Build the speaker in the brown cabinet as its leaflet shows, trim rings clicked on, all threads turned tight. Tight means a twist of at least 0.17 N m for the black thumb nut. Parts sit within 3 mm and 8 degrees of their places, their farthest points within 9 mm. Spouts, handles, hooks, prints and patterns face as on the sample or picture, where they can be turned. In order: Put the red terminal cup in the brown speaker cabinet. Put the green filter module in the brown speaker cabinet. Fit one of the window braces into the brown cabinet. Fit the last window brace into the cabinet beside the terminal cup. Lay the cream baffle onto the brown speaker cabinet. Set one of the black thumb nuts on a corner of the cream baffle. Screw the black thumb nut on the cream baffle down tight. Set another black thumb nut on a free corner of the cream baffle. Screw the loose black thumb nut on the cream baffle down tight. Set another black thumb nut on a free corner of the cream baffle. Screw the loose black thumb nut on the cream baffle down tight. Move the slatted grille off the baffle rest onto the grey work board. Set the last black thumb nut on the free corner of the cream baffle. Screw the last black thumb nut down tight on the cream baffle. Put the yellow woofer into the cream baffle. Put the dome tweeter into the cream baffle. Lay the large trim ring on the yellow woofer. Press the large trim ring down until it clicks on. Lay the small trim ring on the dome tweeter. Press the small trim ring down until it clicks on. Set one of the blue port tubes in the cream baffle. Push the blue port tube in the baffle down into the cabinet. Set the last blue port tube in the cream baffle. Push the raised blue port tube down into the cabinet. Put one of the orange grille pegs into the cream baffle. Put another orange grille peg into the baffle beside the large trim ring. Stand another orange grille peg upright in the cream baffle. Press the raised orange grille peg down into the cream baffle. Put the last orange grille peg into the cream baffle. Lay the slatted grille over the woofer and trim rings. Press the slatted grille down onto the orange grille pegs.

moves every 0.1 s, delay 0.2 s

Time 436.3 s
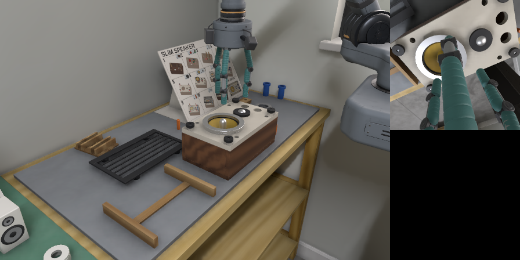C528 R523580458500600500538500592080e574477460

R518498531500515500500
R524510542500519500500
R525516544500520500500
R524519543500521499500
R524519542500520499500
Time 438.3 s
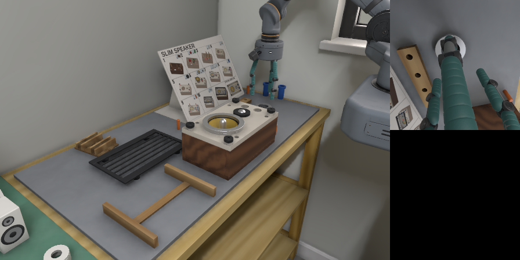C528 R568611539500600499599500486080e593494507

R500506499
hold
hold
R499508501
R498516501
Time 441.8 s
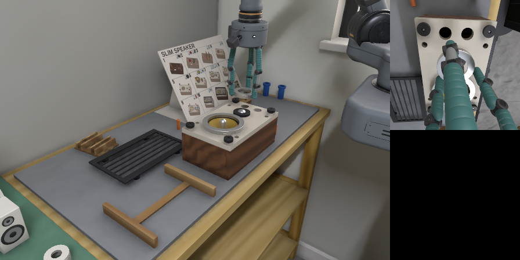C528 R536584472500600501599500510064e583474467

R501515500
hold
hold
hold
R500502500
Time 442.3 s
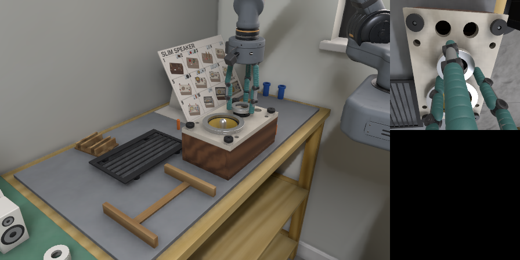C528 R535593469499600500599501512064e576478466

R500505500
R501506500
R501506500
R500506500
R500506500
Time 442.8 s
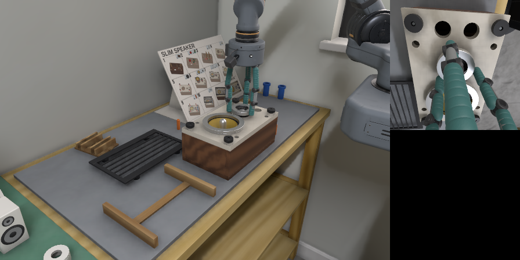C528 R535595469500600500599500512064e575479466

R500503500
hold
hold
hold
hold
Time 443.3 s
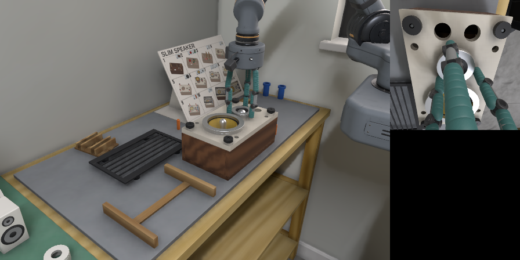C528 R535597469500600500599500512064e574479466

R500501500499500500510
hold
R500500500500500500500
hold
hold
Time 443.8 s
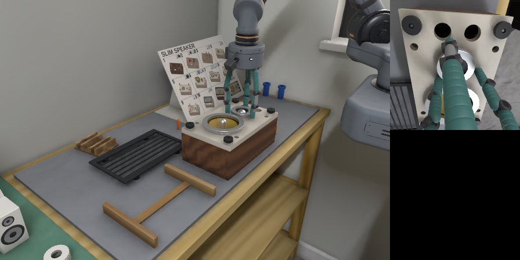C528 R535597469500600499599500512074e574480466

R500500500
R500498500
R500492500
R500487500
R500490501
R500496501500500499463
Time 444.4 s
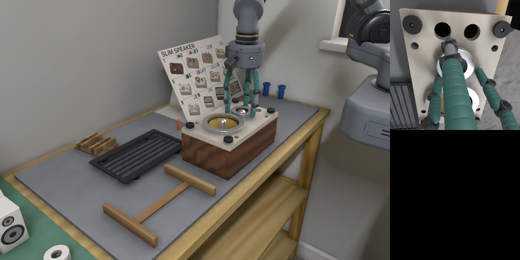C528 R535596469500600500599500512074e575479466

hold
hold
hold
hold
hold
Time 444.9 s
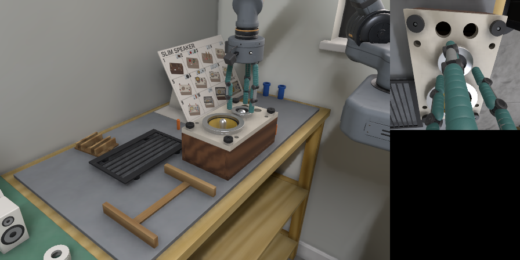C528 R535593469500600500599500512057e576478466

hold
hold
R500501500
R500504500
R500508500
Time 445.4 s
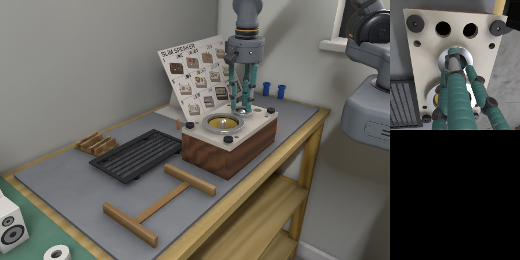C528 R535593469500600500599500512037e576478466

R500509500
R500508500
R500511500
R500513500500500499500
R500514500
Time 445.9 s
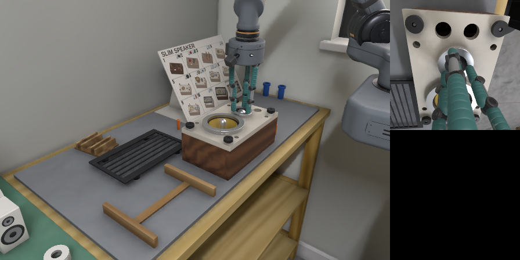C528 R535594469499600500599501512037e575478466

hold
hold
R500515500
R500517500
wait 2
R500505500
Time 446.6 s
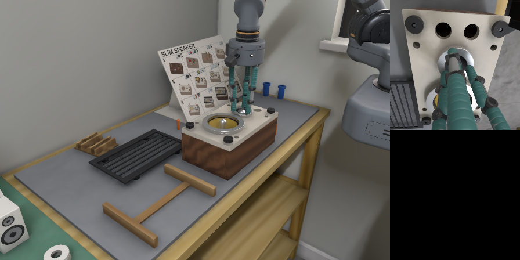C528 R535595470499600500599501512037e575479466

R500493501
R504481507500503499500
R510475516501508500516
R518486529501514500500
R523501540500519499500
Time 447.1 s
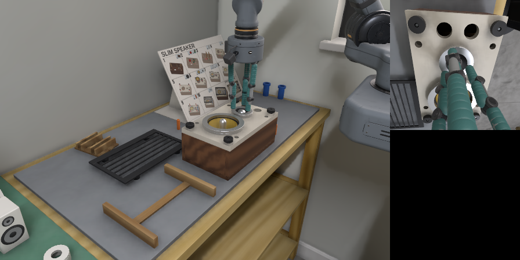C528 R535591471500600500599500510037e578477466

R525509546500521499500e515504523
R526509547501522499500e515505523
R527508546502522499500e513507523
R526509545502521499500e511506523
R525510545502521499500
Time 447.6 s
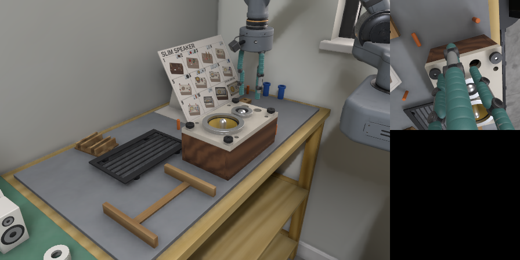C528 R547590491501600500597499476053e587476476

R525509546502521499500
R526509546502522500500
R527509545502522500500
R526509546502521500500
R525509546502521499500
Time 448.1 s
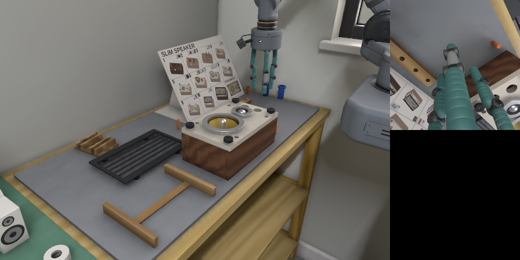C528 R561595516503600502580498440053e592480489

R525509546503521499500
R525509545503521499500
R526509545503521500500
R526509546503521500500
R525509546503521500500
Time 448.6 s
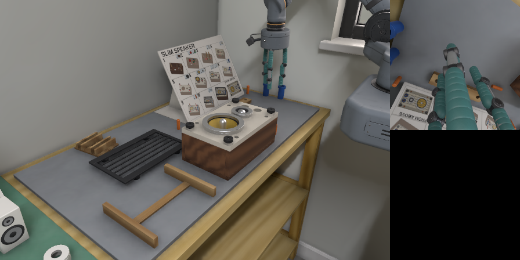C528 R575600541505600503550500413053e598487504

R523508543503520500500
R518507534503515500500
R513505523502511500500
R506502512
hold
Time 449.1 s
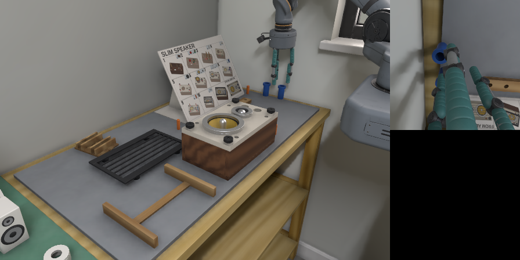C528 R588604563506600504515503401053e604496517

R499500500501500499500
hold
hold
R499508498
R499516496
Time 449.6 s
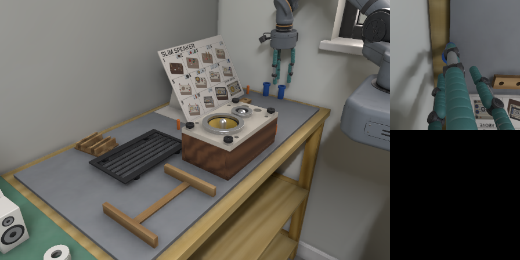C528 R590605566507600505510504401053e604498519

R500518498
R501514500500500500474e503511503
R501508500e503507501
hold
hold
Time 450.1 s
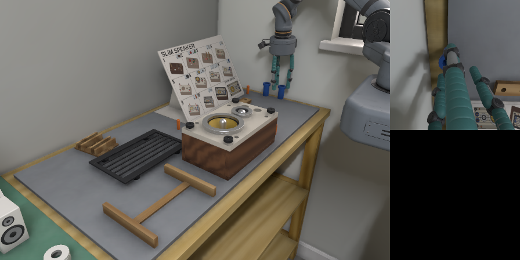C528 R589611566507600505510504401053e604502520

hold
hold
hold
hold
R499498500
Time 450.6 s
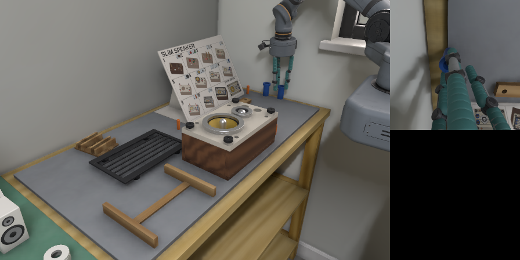C528 R590612565507600505510504401037e604502520

R498489496500499500500
R496480490500497500500
R489479475499494499500
R482483461499491498500
R478485455499489497500
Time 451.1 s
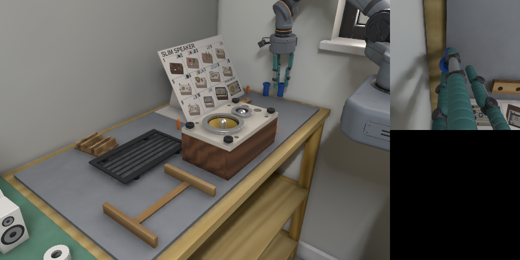C528 R589608564506600505513504401037e604498517

R477485454498489497500
R478485454498489498500
R478486454498489498500
R478486454498489498500
R478486453498489497500
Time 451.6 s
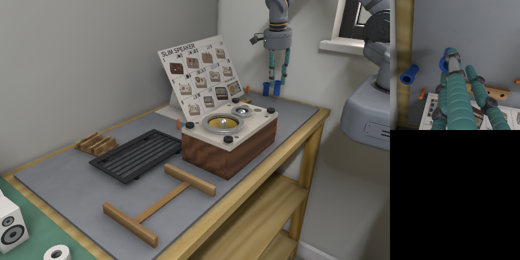C528 R578599541509599506531503405037e598486502

R478485453498489497500
R478485454498489498500
R478486454497489498500
R478486454497489498500
R478486455498489497500
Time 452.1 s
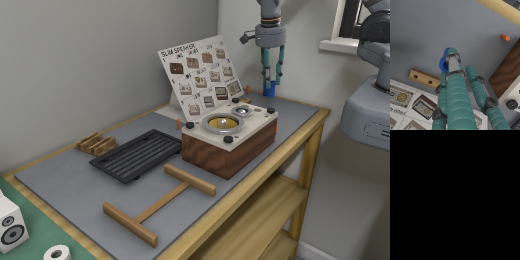C528 R566591516512599506550500414037e592478486

R478486455498489497500
R478485454498489498500
R478486454498489498500
R478488455498490498500e489500481
R479492459497491498500
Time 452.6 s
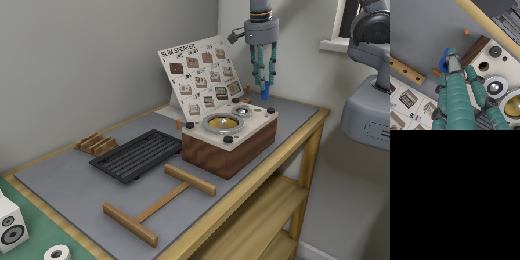C528 R554583491515599506567495426037e586473472

R487504473498493499500
R494514487
R499513497499499500500
R500504501499500500500
R500500501
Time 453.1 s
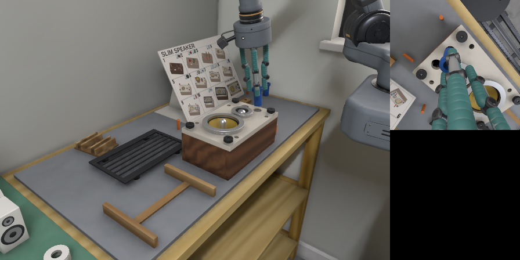C528 R546582473517598506577491437037e580474465

hold
R500501500
R500503500501500499500
R500506499
R499505499500500499500
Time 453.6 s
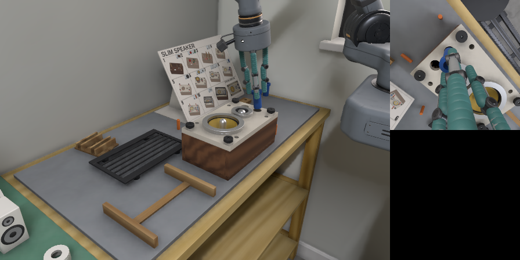C528 R545584473517598506577490437037e579475465

R499503500500500499500
R498501501
R497500500
R498501500500500501500
R499502500501500503500
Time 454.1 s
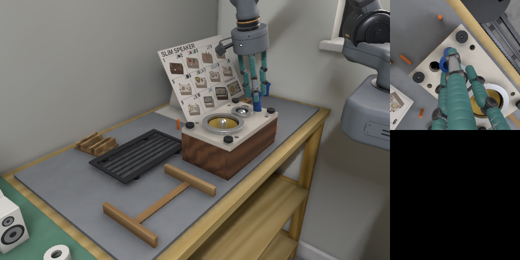C528 R545586473519598506576489436037e576476465

R502502500501500507500
R505502500501500509500
R506503500500500510500
R505504499500500509500
R503503499
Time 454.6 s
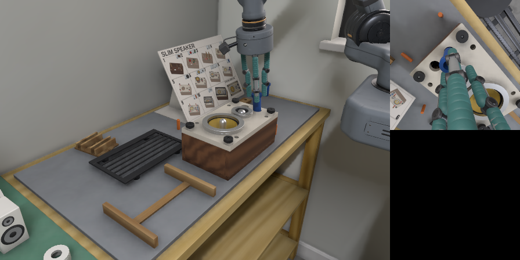C528 R546586473511599508577497436037e581474465

R501502499500500501500
hold
hold
R500500500500500500500
hold
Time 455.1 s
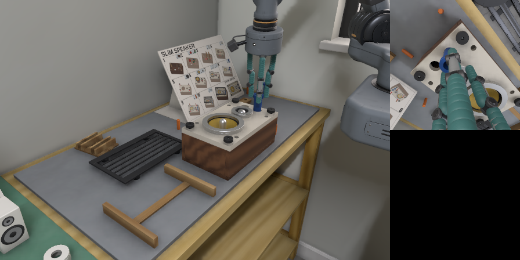C528 R547587473502600509577504436037e588472464

hold
hold
R500500500500500500513
hold
hold
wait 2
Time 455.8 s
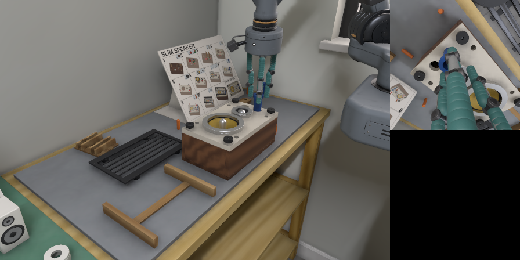C528 R547587473502600509577504436044e587472464

hold
hold
R500493501498500500500
R501486503497500501500
R502490507495500502500
R503499510494500502462
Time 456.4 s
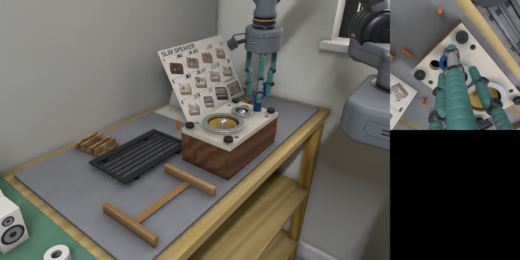C528 R547585473502600507577503436050e588472465

R501503509495500501500
hold
hold
hold
hold
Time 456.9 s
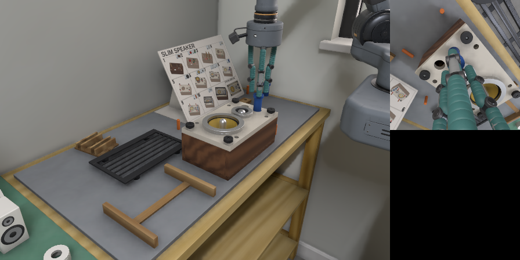C528 R548584477500600500577500436030e592471468

hold
hold
hold
R500505499
R501510500
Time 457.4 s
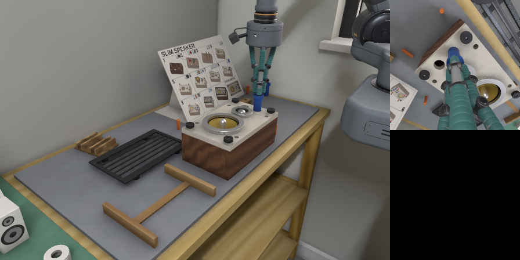C528 R548584477500600500577500436012e592471468

R501513500
R500514500
R500516501
R500517501
R500517501
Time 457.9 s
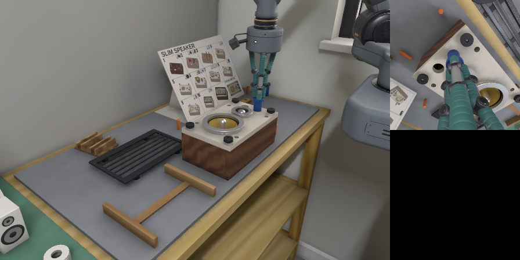C528 R548588476500600500577500436012e589473469

R500516501
R500515501
R500513501
R500512501
R500511501
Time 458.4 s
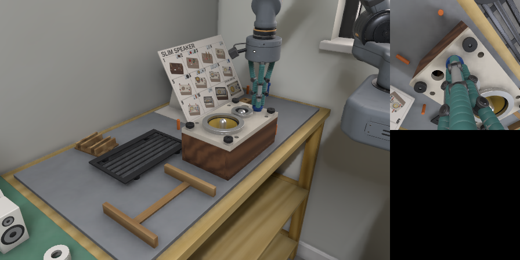C528 R548595476500600500577500436012e585475470

R500511501
R499500500
hold
hold
hold
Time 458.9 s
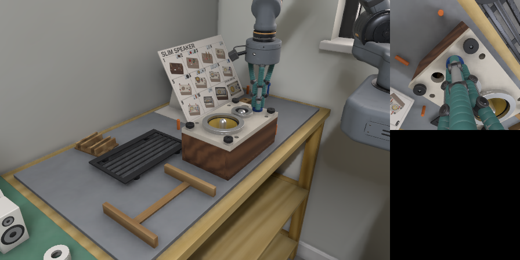C528 R548596476500600500577500436012e584476470

hold
R501489502
R502479506500502500500
R506482521500506500500
R510493536500511499540
R512502546500514498540
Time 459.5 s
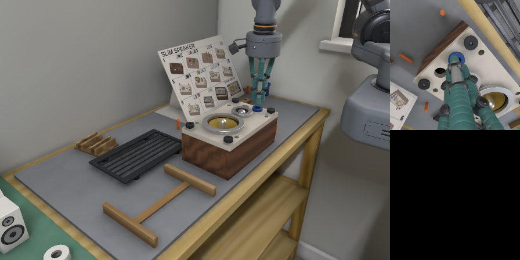C528 R548590478500600500576500435012e587474470

R512507549501514499540
R513509549501514499500
R514509549502515499500
R513509550502515499500
R513509550502515499500
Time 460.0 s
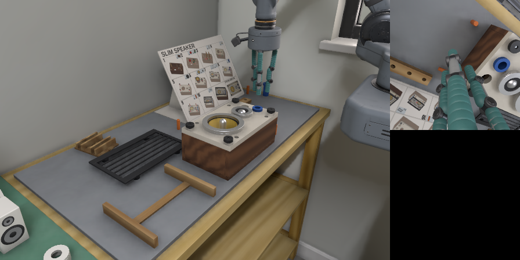C528 R555592503502600500557499418038e590476481

R513509550502515499500
R513508549502514500500
R513508549502514500500
R513509550502515499500
R512509550502515499500
